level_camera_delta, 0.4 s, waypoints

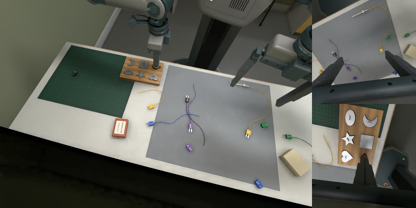R 16 529 449, 0 100 1, 18 -1 98, 0. L 313 389 226, 0 100 0, 88 0 -48, 128. Base. Camera 1359, 2 91 42, 100 -3 0

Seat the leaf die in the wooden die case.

R498502501499500500501 L500500500 B500500500
